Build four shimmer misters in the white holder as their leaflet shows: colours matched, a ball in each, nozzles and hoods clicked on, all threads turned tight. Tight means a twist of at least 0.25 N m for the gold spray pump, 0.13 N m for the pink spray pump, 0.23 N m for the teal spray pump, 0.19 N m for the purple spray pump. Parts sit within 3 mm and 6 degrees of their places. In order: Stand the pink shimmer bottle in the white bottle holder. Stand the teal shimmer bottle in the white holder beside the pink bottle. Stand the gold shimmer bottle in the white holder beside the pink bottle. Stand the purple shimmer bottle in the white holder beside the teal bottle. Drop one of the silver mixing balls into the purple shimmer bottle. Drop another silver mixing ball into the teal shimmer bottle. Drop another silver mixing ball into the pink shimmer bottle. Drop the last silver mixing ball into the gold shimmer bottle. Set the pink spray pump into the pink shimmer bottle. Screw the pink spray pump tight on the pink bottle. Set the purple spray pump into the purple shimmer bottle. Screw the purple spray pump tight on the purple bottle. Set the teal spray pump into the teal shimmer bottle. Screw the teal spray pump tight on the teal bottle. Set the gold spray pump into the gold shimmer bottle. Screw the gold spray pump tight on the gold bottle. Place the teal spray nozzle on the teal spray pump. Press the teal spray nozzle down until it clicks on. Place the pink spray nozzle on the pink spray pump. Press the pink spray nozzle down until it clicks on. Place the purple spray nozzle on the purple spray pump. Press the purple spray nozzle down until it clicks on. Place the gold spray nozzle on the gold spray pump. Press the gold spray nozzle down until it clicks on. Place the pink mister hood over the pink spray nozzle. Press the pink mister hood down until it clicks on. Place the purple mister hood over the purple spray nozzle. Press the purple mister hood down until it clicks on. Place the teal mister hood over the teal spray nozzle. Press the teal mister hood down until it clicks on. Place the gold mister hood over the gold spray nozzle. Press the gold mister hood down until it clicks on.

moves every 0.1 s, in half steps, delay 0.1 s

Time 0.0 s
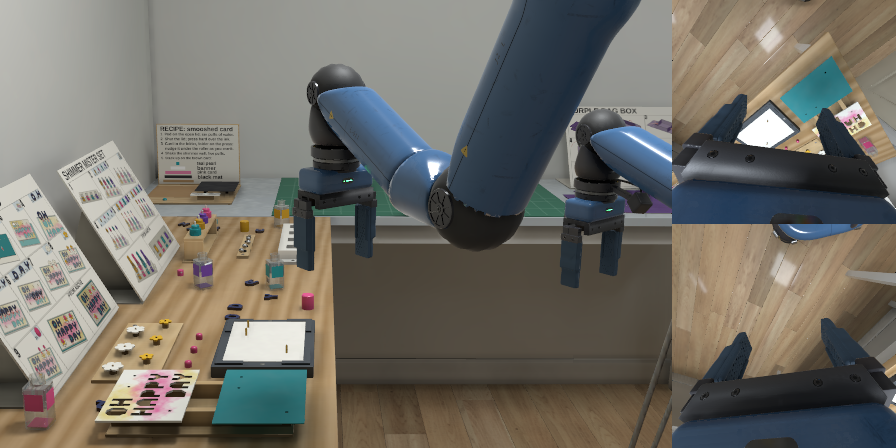C513 R601593566500600500422500437094e637549496 L500575527500600500422500437094e536539460

hold
B501500500
B502499501
B505497503
B508495504
B510493505
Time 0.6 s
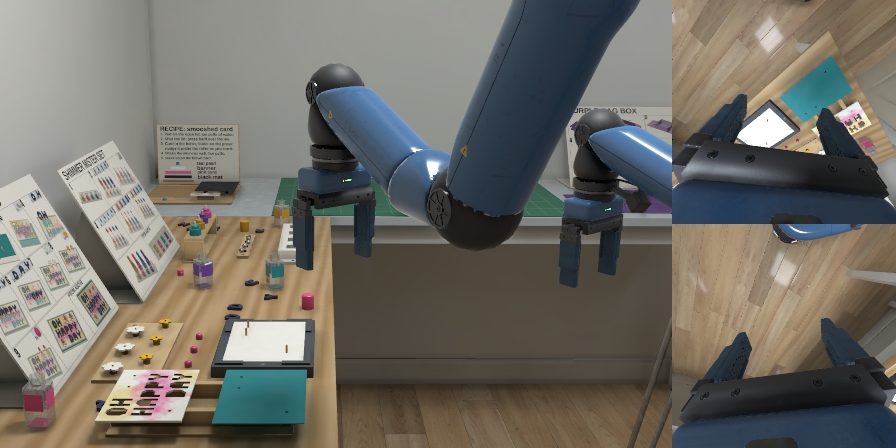C513 R600592567500600500422500437094e636549499 L499574528500600500422500437094e535539462

B512492506
B515491508
B517490509
B519489510
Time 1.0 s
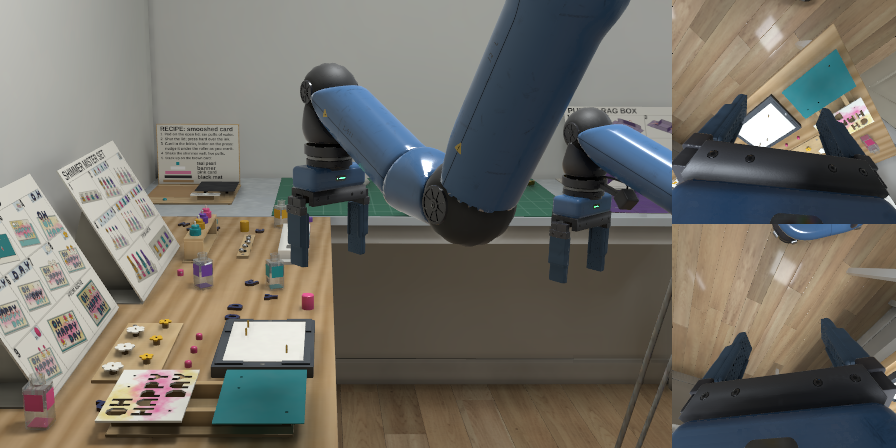C513 R597593574500600500424500435094e634549507 L496574533500600500424500435094e534539468

B521488510
B524486511
B526485513
B527484514
